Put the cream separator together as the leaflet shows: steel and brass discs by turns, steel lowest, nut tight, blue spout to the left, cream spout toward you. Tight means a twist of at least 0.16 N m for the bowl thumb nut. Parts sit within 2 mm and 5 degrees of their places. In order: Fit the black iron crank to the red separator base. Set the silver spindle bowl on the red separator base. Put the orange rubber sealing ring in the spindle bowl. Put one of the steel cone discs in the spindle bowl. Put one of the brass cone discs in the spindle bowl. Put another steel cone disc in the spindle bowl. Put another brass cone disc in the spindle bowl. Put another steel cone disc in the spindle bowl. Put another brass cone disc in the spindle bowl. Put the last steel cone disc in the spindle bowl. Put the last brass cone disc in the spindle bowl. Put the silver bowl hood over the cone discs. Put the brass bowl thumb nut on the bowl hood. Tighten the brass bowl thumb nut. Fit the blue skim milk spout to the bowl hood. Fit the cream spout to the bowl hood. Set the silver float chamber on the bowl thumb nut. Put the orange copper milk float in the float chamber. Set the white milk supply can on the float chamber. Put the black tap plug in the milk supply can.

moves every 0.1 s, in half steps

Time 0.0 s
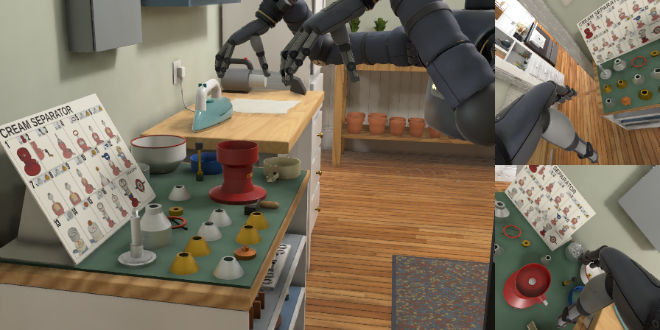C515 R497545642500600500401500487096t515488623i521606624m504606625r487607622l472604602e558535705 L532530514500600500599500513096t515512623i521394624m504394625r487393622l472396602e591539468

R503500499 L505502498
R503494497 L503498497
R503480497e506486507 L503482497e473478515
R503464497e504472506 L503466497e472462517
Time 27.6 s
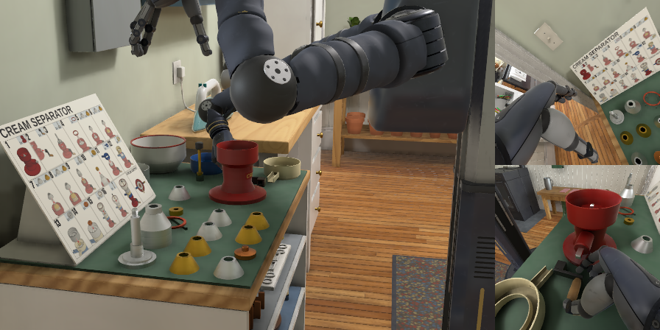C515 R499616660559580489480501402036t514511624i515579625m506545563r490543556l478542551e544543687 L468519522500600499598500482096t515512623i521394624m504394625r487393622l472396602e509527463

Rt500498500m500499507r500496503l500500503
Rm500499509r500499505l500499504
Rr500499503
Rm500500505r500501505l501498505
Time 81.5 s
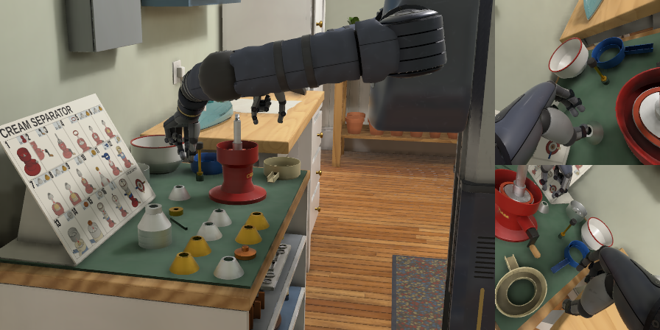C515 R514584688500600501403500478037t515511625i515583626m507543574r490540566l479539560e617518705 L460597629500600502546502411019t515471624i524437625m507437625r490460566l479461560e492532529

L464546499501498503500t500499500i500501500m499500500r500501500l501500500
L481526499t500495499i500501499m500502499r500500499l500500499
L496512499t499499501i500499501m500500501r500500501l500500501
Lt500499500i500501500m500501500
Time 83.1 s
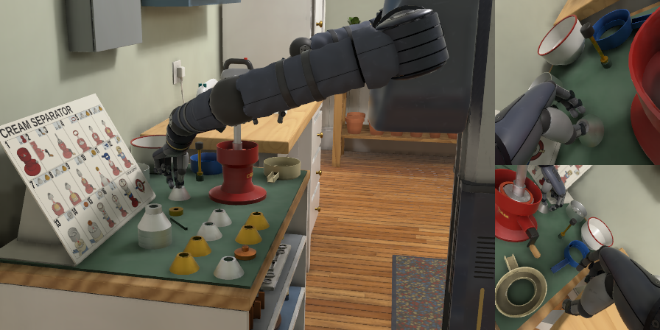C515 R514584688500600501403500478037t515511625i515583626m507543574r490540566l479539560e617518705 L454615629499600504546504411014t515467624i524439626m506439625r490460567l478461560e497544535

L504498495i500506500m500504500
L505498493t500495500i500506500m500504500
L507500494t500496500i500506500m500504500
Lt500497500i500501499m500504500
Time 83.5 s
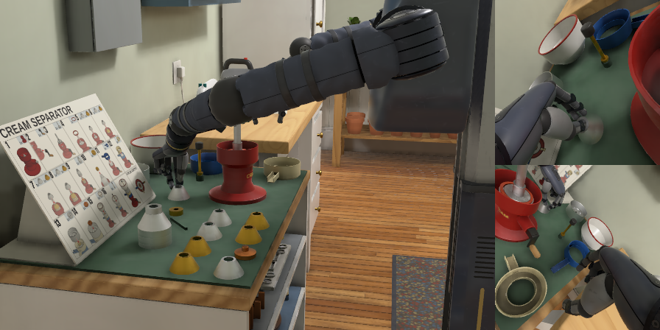C515 R514584688500600501403500478037t515511625i515583626m507543574r490540566l479539560e617518705 L454615628499600504546504411003t515463625i524445626m506444625r490460567l478461560e496544534

Lt500501500m500505500
Lt500495498i499505498m500501499r500500499
Lt501489496i498508498m500504497r500500497l501499498
Lt501484494i498510497m500505496
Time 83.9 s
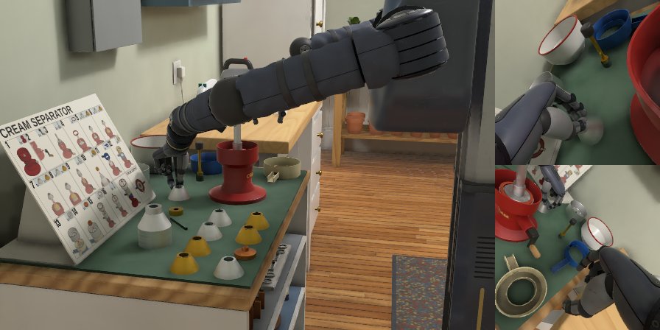C515 R514584688500600501403500478037t515511625i515583626m507543574r490540566l479539560e617518705 L454615628498600504546504411002t515463624i524447625m506445625r490460566l479461559e496544534

Lt501486495i498508497r500500497l501499497
L505498498t502485495i498508497m499506497r500500497
L505488498r500500497l500500498
L507474498r500500497l500500498
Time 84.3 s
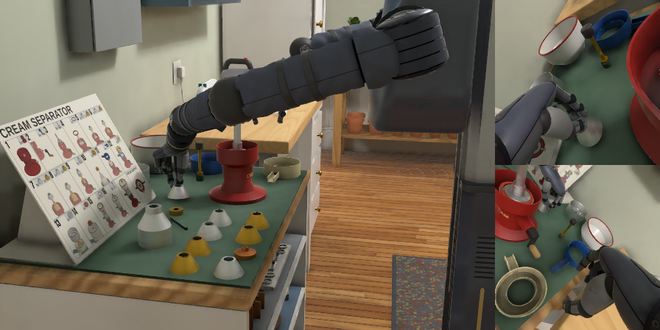C515 R514584688500600501403500478037t515511625i515583626m507543574r490540566l479539560e617518705 L454614628499600504546504411000t514461624i524448625m506445624r490460562l479460557e496543533

L513452499i497508497r500500497l500500498e491472495
L523430500501500503500t502491497i498507498m500504499l500499498e485460488
L534412500r500499497l500499498e484452479
L542404501502500501500t503489496i498508497l500499498e486452480
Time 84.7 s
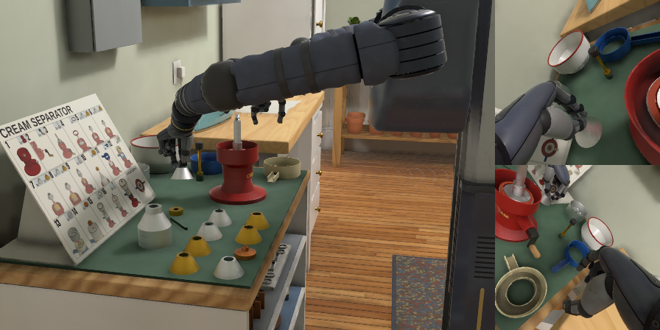C515 R514584688500600501403500478037t515511625i515583626m507543574r490540566l479539560e617518705 L458600628497600504546505411000t514461624i524448626m506445625r490460559l479459554e493535529

L546398503502500501500t503487496i497509497m500505498r500499498l500499498e489450485
L547400501502500501500i497509496r500499498l500499498e491450484
L551402502504500501500
L552404503r499499499
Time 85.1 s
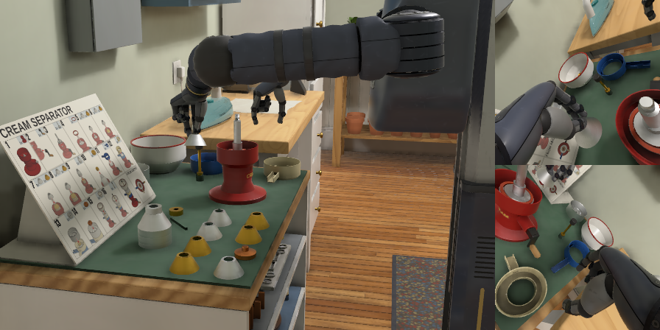C515 R514584688500600501403500478037t515511625i515583626m507543574r490540566l479539560e617518705 L467578629496600507546508412000t514461624i524448626m506446625r490458556l478458551e490523524

L556406504502500501500t503486495r499498499
L561410504504500501500e500454496
L571426504506500502500e501458498
L580450503506500502500
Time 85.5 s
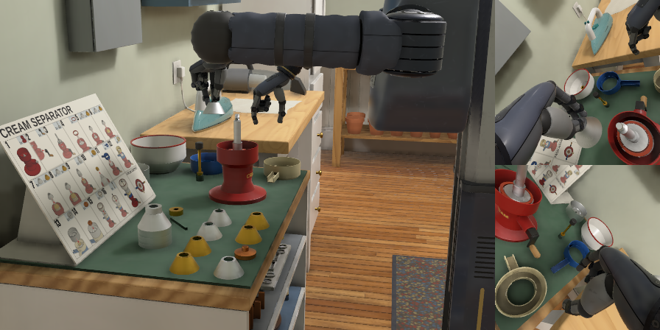C515 R514584688500600501403500478037t515511625i515583626m507543574r490540566l479539560e617518705 L480559630494599510546512412000t514461624i524448626m506446625r490457556l478458551e490512522

L575494505504502501500
L558530505502502501500
L532544501t503489496i498508497m500503499
L511534500t503491497i498507497m500502499
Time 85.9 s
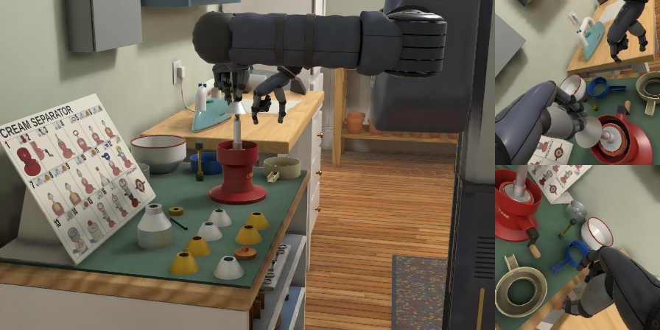C515 R514584688500600501403500478037t515511625i515583626m507543574r490540566l479539560e617518705 L492562631493599512546514412000t514461624i524448626m506446625r490457556l478458551e490515524

L504520500500500500500
hold
L504502500
hold
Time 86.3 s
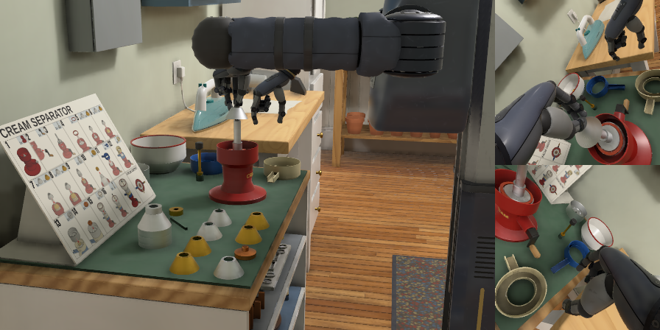C515 R514584688500600501403500478037t515511625i515583626m507543574r490540566l479539560e617518705 L492564631493599512546514412000t514461624i524448626m506445625r490457556l478458551e490516524

hold
L502502501
L504502501t502493498i499506498m500501500
Lt501498500i500502500
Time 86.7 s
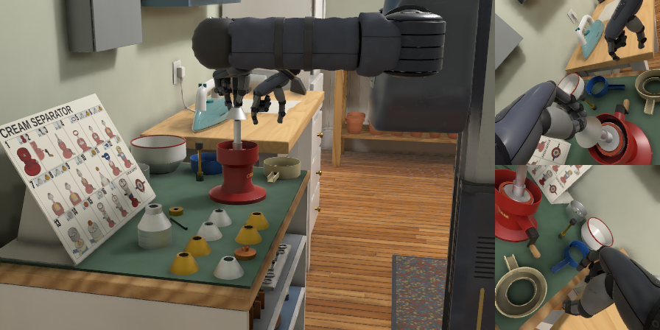C515 R514584688500600501403500478037t515511625i515583626m507543574r490540566l479539560e617518705 L492564631494599512546514412000t514461624i524448626m506445625r490457556l478458551e490516524

L504500500t500501500i500499500m500499500
L505500498498500499500t500502500i500498500m500498500
L505502493494500498500t500503499i500494500m500496499
L505504491494500498500t500504500i500495500m500495500
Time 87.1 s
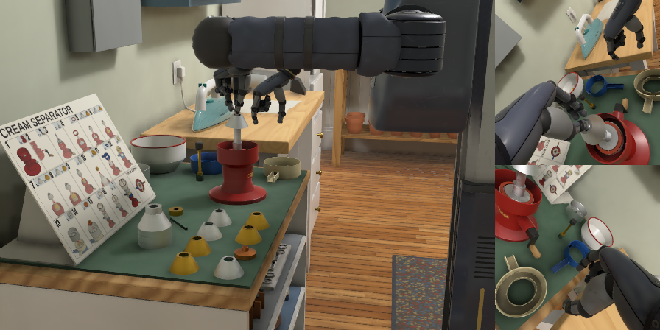C515 R514584688500600501403500478037t515511625i515583626m507543574r490540566l479539560e617518705 L492564631494599510546512412004t514464624i524446626m506443625r490457556l478458551e490516524

L505506491495500496500t500511500i500485500m500488500r500502504l501502503
L505510493493500495500t501516500i499484499m500484500l500501503
L504512495493498497500t501513500i500485499m500487500r500502507l500501504
L503514497493500497500i500492500r500500504l500501502
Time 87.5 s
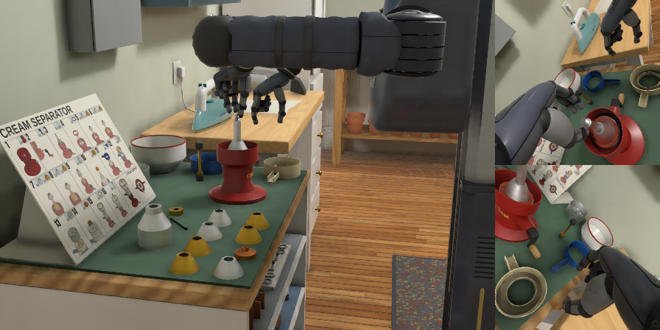C515 R514584688500600501403500478037t515511625i515583626m507543574r490540566l479539560e617518705 L493566629497600506546507412034t515478624i523429625m506428625r490459560l478459554e490515525

L503516497493500497500r500500503l501502504
L505516498493500497500r500500502l501501504
L505516498494500498500r500500502
L503514497496500499500r500500502
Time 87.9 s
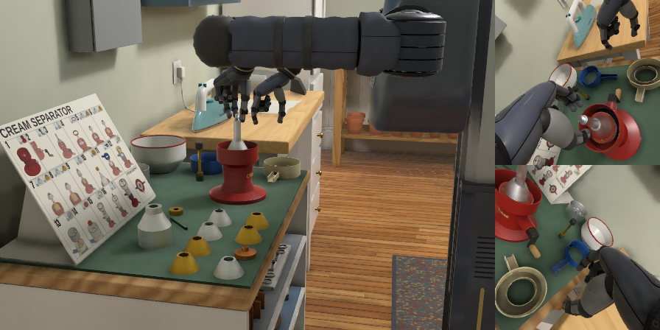C515 R514584688500600501403500478037t515511625i515583626m507543574r490540566l479539560e617518705 L493569629499600501546501411040t515481624i524426626m506426625r490459564l479461559e490516527

L503514499r500500502
L503512499
L504512500r500501501e500504500
L504512500
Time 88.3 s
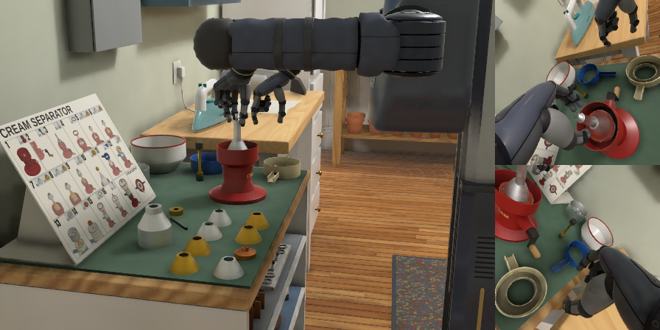C515 R514584688500600501403500478037t515511625i515583626m507543574r490540566l479539560e617518705 L493571628500600500546500411040t515481624i524426626m506426625r490459566l479461559e491517527

L504510500
L503508499
hold
hold
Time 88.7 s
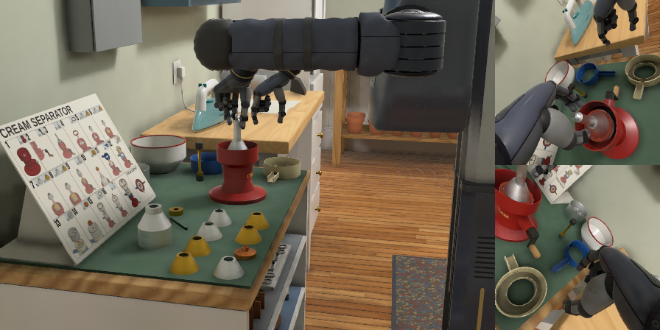C515 R514584688500600501403500478037t515511625i515583626m507543574r490540566l479539560e617518705 L493573628500600500546500411040t515481624i524426626m506426625r490460566l479461559e491517527

hold
L503490499
L503474497t500495500i500505500m500503501
L505450491t500488500i500513500m500511501
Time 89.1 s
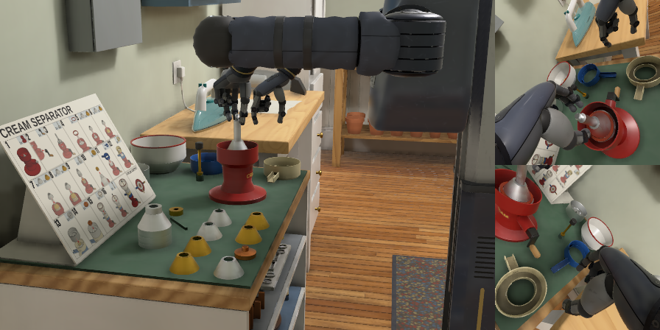C515 R514584688500600501403500478037t515511625i515583626m507543574r490540566l479539560e617518705 L493569628500600500546500411036t515478625i524428626m506427625r490460566l479461559e490516527

L508436479t500488500m500512500
L512450451t500496499i500503499m500502499
L517482427t501492498i499505498m500504498r500500498l500500499e496488428
L518528421503500499500t500501500i500502500m500501500r501500500l500500501e498514426
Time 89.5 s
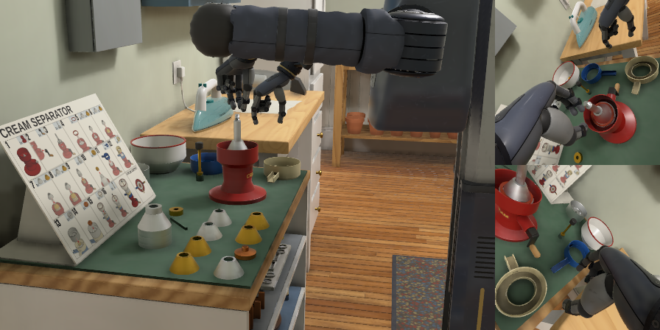C515 R514584688500600501403500478037t515511625i515583626m507543574r490540566l479539560e617518705 L495561619499600500546501411019t515469624i524436625m506434625r490460566l479461559e490510517

L518564425t500495499i499505499m500505499r500500499l501500500
L517582429t500492498i499505499m500506499r500500497l501500498
L518580432500500500500t500500501i500499500m500501500r500500501l501500500
L518580432t500499500i500500501r500500501
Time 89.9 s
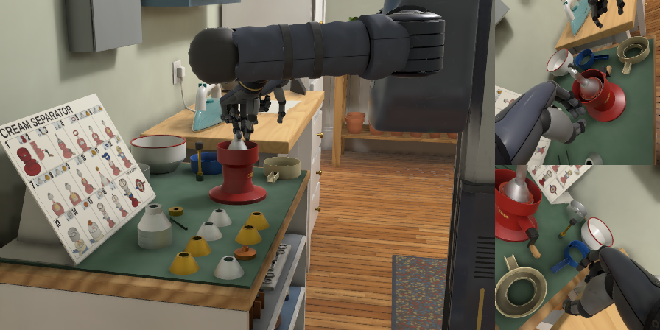C515 R514584688500600501403500478037t515511625i515583626m507543574r490540566l479539560e617518705 L499578602499600502546502411009t515464623i523441624m506440624r490460564l479461558e491520502

L518582430t500505501i501496501m500498501l500500502
L517582429t500503501m500499501r500500501e523548436
L516580431502500501500e527542435
L516574437
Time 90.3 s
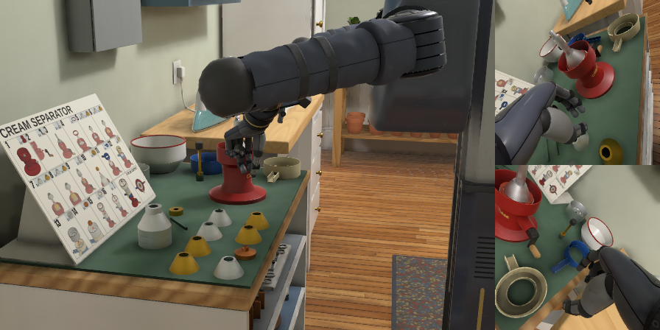C515 R514584688500600501403500478037t515511625i515583626m507543574r490540566l479539560e617518705 L502595587499600503546503411015t515468625i524438625m506438625r490460566l479461560e495530488

L517564444
L511546459
L507530475
L505514491
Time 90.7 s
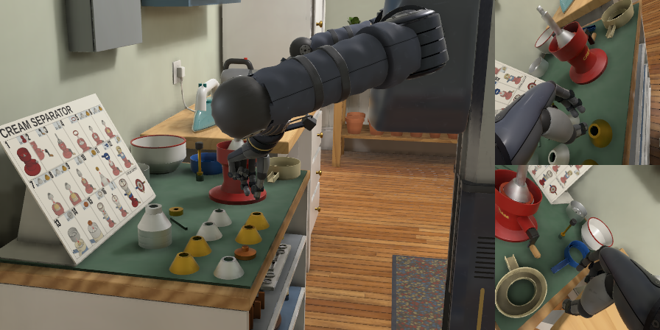C515 R514584688500600501403500478037t515511625i515583626m507543574r490540566l479539560e617518705 L503603579499600503547503412015t515468625i524438625m506438625r490460566l479461560e501537479

L503506497
hold
hold
L504514501499500502500
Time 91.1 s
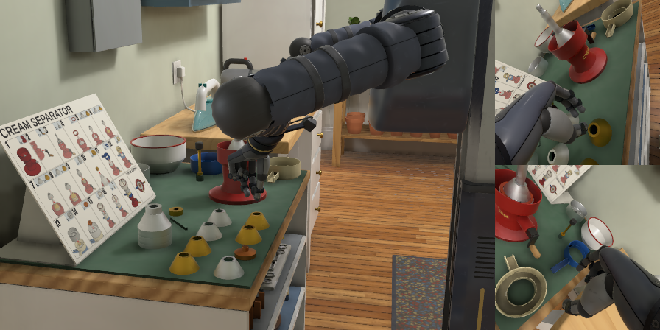C515 R514584688500600501403500478037t515511625i515583626m507543574r490540566l479539560e617518705 L503604579499600503546503412015t515468625i524438625m506438625r490460566l479461560e501537478

L504528501
L502542501
L502546501
L502540501e503518508
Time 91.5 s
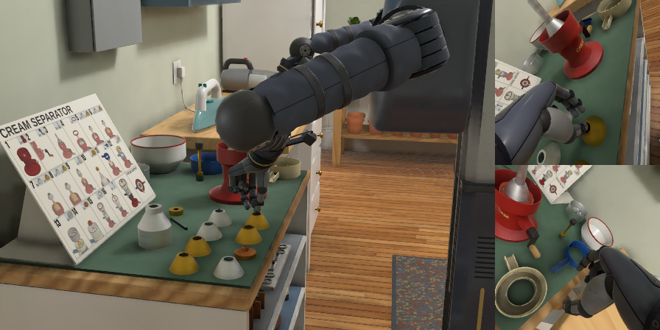C515 R514584688500600501403500478037t515511625i515583626m507543574r490540566l479539560e617518705 L503611579499600502546503411015t515468625i524438625m506438625r490460566l479461560e502542479

L502528501e502512507
L503516499e499502504
Lt500495500i500503500m500505500
Lt500494500i500504500
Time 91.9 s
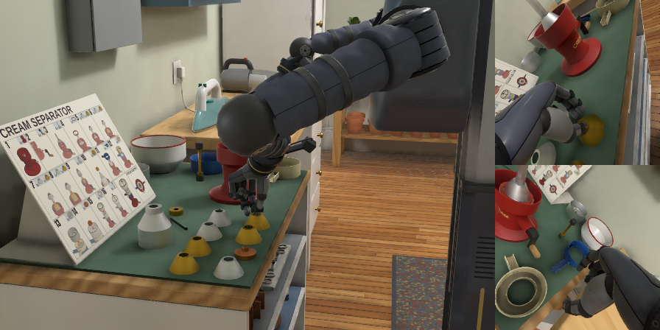C515 R514584688500600501403500478037t515511625i515583626m507543574r490540566l479539560e616518705 L503615579498600503546503411014t515467625i524438625m506439626r490460566l479461560e503544480

L505500498t500494500i500504500m500505500
Lt500494499i500504500m500506499
L503502497t500494500i500504500m500506500
L503502497t500499499i500505500m500501499
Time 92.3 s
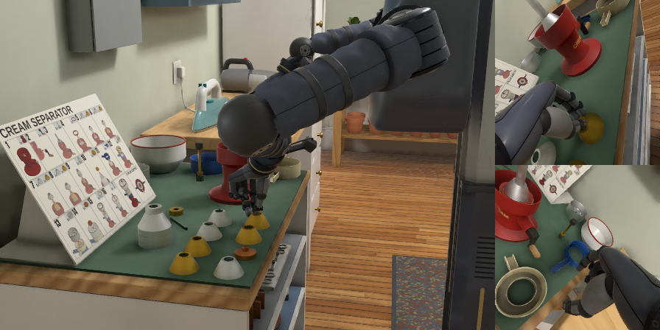C515 R514584688500600501403500478037t515511625i515583626m507543574r490540566l479539560e616518705 L504615579498600503546503411003t515462625i524444625m507444627r490460566l479461560e503544479

Li500505500
Lt500495499i500501500m500504499
Lt500489498i499502499m500506499r500500499l500500499
Lt501484496i498504498m499508498r500500497l500500497
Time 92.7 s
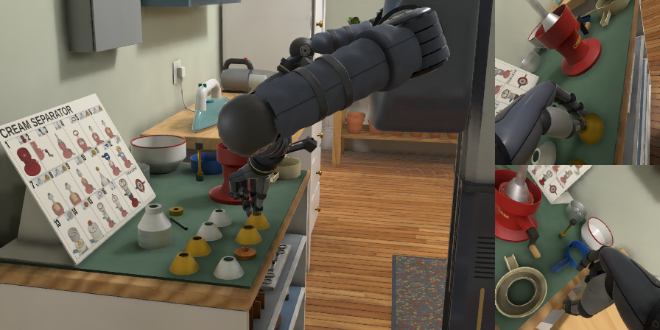C515 R514584688500600501403500478037t515511625i515583626m507543574r490540566l479539560e616518705 L504615579498600503546503411002t515462625i524445626m507444627r490460566l479461559e503543479

Lt501481493i498506497m499509495
L503502499m499510495r500500497l501500497
L503492499r500500497l501499498
L501478503500500500500t502485494l501499498
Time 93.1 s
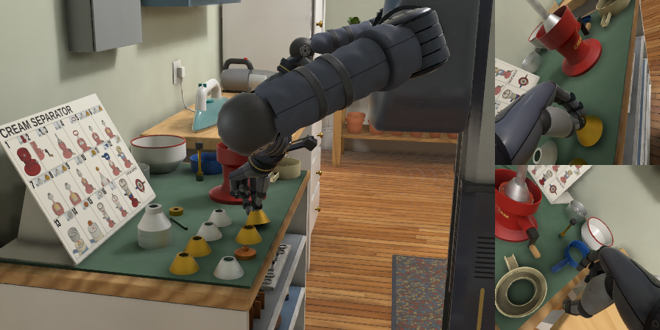C515 R514584688500600501403500478037t515511625i515583626m507543574r490540566l479539560e616518705 L504614578498600503547503412000t515459624i523445625m506444626r490460562l479460556e503543479

L500458517t502486495i499507497r500500497l500500498
L496440533501500503500r500500497l500500498
L491426550503500503500e468458544
L490420560r500499498l500499498
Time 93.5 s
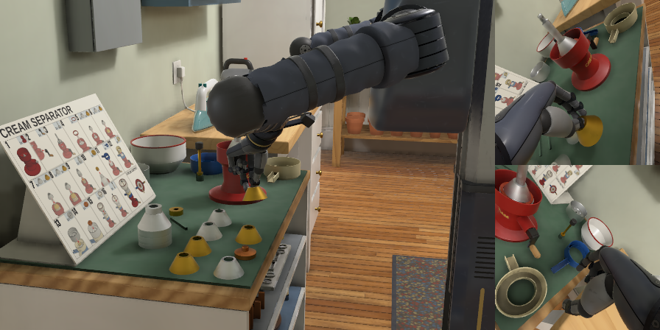C515 R514584688500600501403500478037t515511625i515583626m507543574r490540566l479539560e616518705 L502599587497600505547505412000t515459625i524446625m506445626r491460559l479460553e499537484

L487418566502500501500
L489418567504500501500
L490416565i498506498r499499499l500499498e476452557
L490416565503500503500e479444560
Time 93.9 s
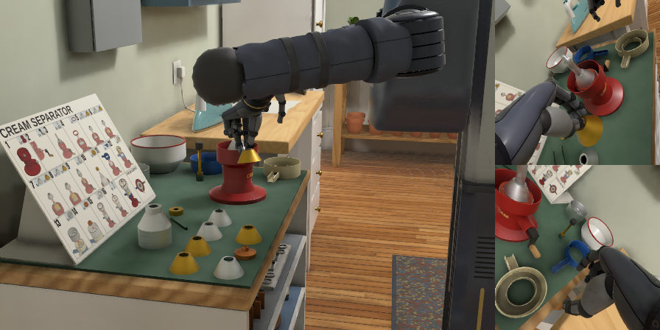C515 R514584688500600501403500478037t515511625i515583626m507543574r490540566l479539560e616518705 L499581601496600506547507412000t515459625i524446625m506445626r490459557l478459552e492527496

L487416566505500504500
L487418566r500499499
L488418564504500501500
L490420565504500501500
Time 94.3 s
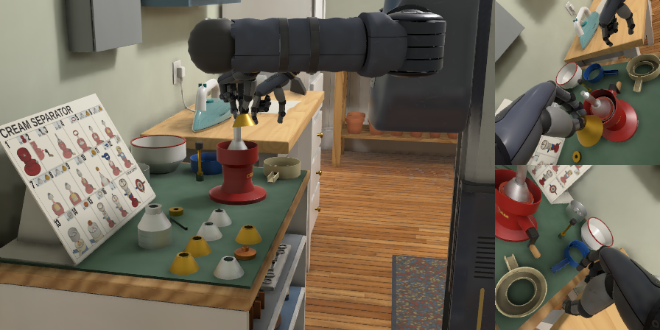C515 R514584688500600501403500478037t515511625i515583626m507543574r490540566l479539560e617518705 L496563615495599509546510412000t515459625i523446625m506445626r490458556l478458551e490516509

L487436572506500502500e500464562
L486460576506500502500
L489504562503500503500
L492538542503500503500
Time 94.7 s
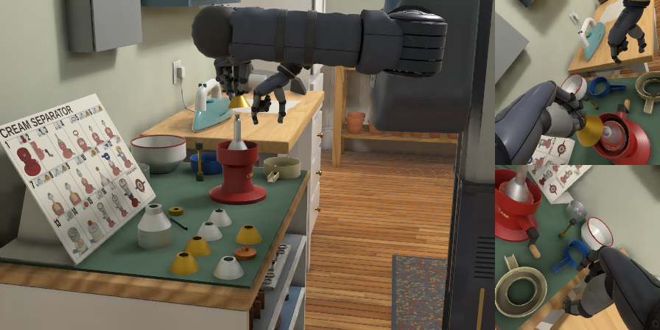C515 R514584688500600501403500478037t515511625i515583626m507543574r490540566l479539560e617518705 L493558630493599511546513412000t515459625i523446625m506445626r490458556l478458551e490511522

L497548520
L500536504
L505520498
L505506498
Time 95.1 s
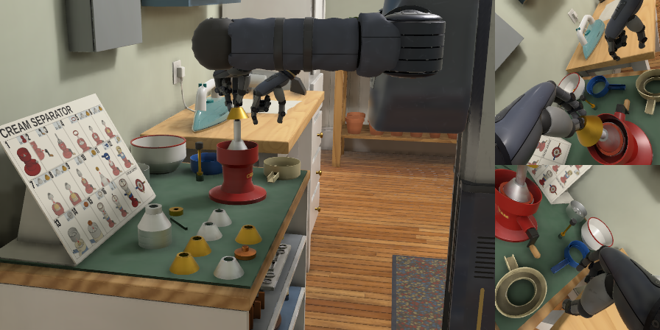C515 R514584688500600501403500478037t515511625i515583626m507543574r490540566l479539560e617518705 L492564631493599512546514412000t515459625i523446625m506445626r490458556l478458551e490516524

hold
hold
L503502499501500498500
L501502496499500497500t501489496i499505498m499507497r500499500
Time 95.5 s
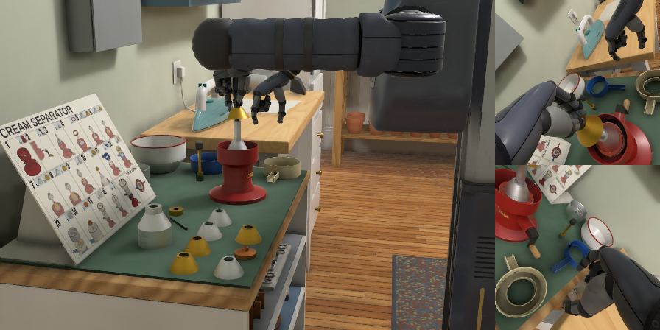C515 R514584688500600501403500478037t515511625i515583626m507543574r490540566l479539560e617518705 L492565631494599512546514412000t515459625i523446625m506445626r490458556l478458551e490517524

L503500497t500496499i500502499m500502499
Lt500501500i500499500m500499500r500501500
L505500498498502499500t500502500i500498500m500498500r500501500
L506502496494502498500t500503500i500496500m500497500
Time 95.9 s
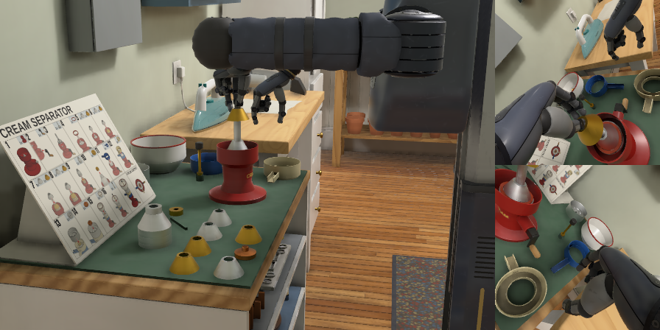C515 R514584688500600501403500478037t515511625i515583626m507543574r490540566l479539560e617518705 L492564631494599511546512412003t515462625i524444625m506443626r490458556l478458551e490516524

L505504493493500495500t500504500i500495500m500496500
L505506493493500495500t500512499i500488500m500489499r500500503l500501503
L504510495494500498500t500518499i500483500m500484499r500501504
L505514498494500498500i500487500r500501508l501502506
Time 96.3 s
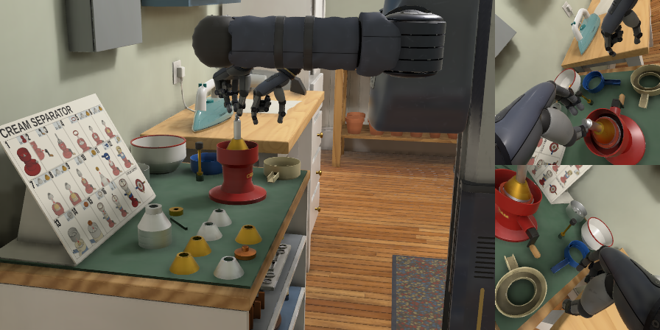C515 R514584688500600501403500478037t515511625i515583626m507543574r490540566l479539560e617518705 L493565629497600507546507411023t515472624i524433625m506434626r490459559l478459553e490515525

L505516498493500497500t500509500l500501503
L503516497493500497500
L503514497493500497500r500500502l500500502
L503514497493500495500
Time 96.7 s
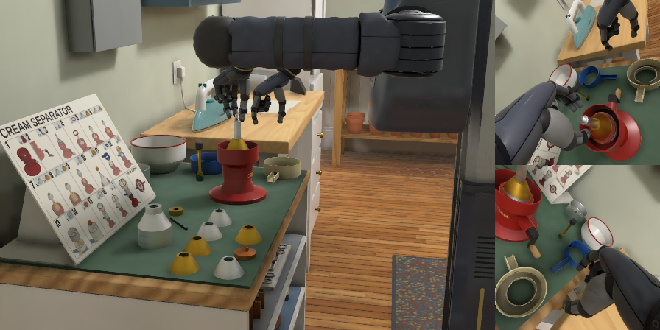C515 R514584688500600501403500478037t515511625i515583626m507543574r490540566l479539560e617518705 L493569629500600501546501411040t515481624i524426625m506426625r490460565l478460557e490516526

L503514497r500500501
L505514498l500500502
L504512500
L503512499e500502504
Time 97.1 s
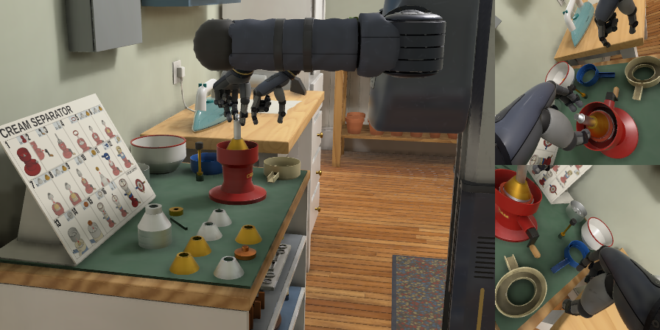C515 R514584688500600501403500478037t515511625i515583626m507543574r490540566l479539560e617518705 L493571628501600500546499411040t515481624i524426625m506426625r490460566l478460559e491517527

L503512499
L502510501
L503508499
L503504499
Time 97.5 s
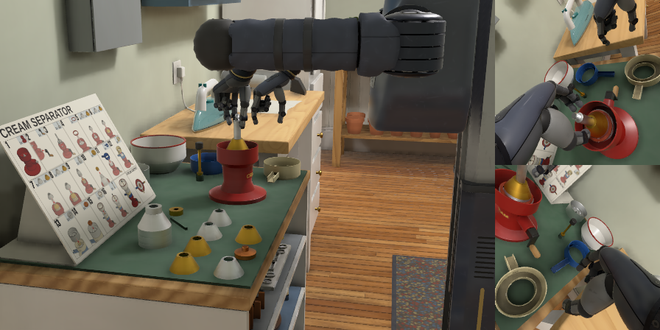C515 R514584688500600501403500478037t515511625i515583626m507543574r490540566l479539560e617518705 L493573628501600500546500411040t515481624i524426625m506426625r490460566l478460559e491517527

hold
hold
L504490500
L503476499t500496500i500503500m500504500
L501452492t500488500i500511500m500512500
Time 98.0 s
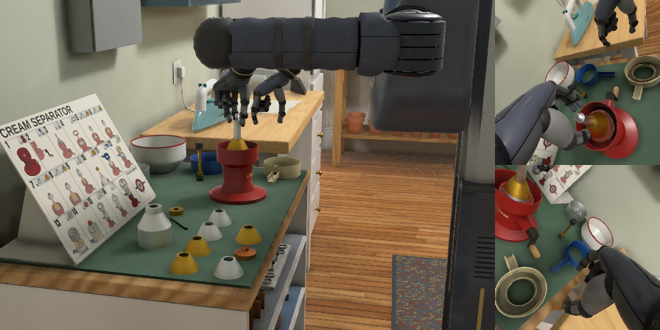C515 R514584688500600501403500478037t515511625i515583626m507543574r490540566l479539560e617518705 L493571628501600500546500411039t515480624i524426625m506426625r490460566l478460559e491516527

L499440480i500511500m500512500
L493450457t500499500i499500500m500501500
L485480432501498503500t501494499i499502500m500503499r500500499l501500499
L484524425t500501500i500500501m500501500r500500501l501501500e497516424
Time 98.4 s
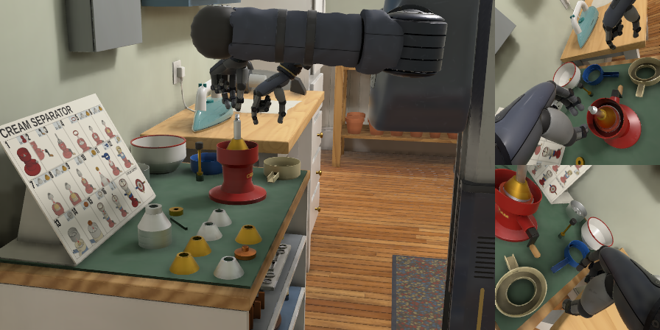C515 R514584688500600501403500478037t515511625i515583626m507543574r490540566l479539560e617518705 L491561620500600500546501411024t515472624i523433625m506434625r490460566l478460559e490511518

L486564430t501494499i500505500m500506499r500500499e500536434
L488580437t501491497i500506498m500506498r500500497l500500498e504548439
L487582439502500501500t500499500i500502499m500501500r499500500l500500501e508550441
L487582439t500497499i500503499m500501499r499500500l500499500
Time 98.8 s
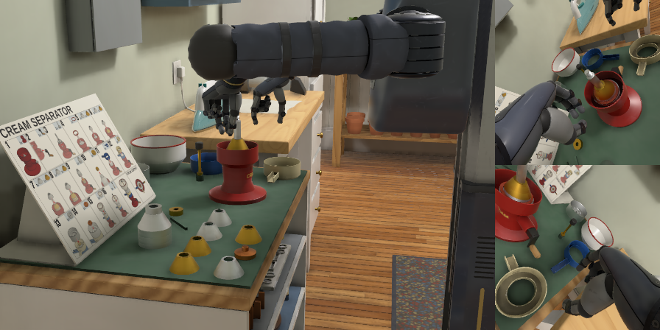C515 R514584688500600501403500478037t515511625i515583626m507543574r490540566l479539560e617518705 L487576606499600501547502412009t516464622i523439624m506441624r490460564l479461558e491520503

L488582436t499505502i500498501m500498501r500500502l500500502
L488582436t500498500i500501500m500502500r500500499l500500499
L488580437502500501500t500492498i500503499m500504499r500500497l500500497
L487574444t500499500i500499500m500500501r500500501l501500500
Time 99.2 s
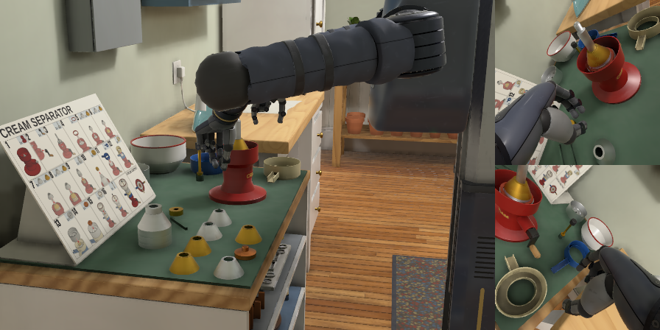C515 R514584688500600501403500478037t515511625i515583626m507543574r490540566l479539560e617518705 L484593592499600502547503412009t516464623i523439624m506441624r490460564l478461558e495530490

L491564451t499504501i500499501m500497501l500500501e518526464
L494546466499500502500r500500502e510512478
L498528478t500504501r500500501l500500501
L500512489
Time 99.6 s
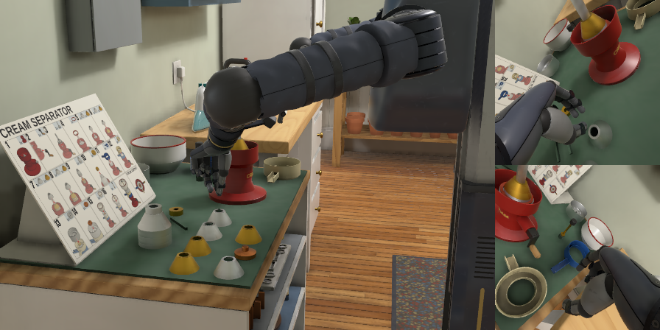C515 R514584688500600501403500478037t515511625i515583626m507543574r490540566l479539560e617518705 L482603584498600503547503412014t515468624i523438625m506439625r490460566l478461559e498534483

L503504499
hold
hold
L503514499
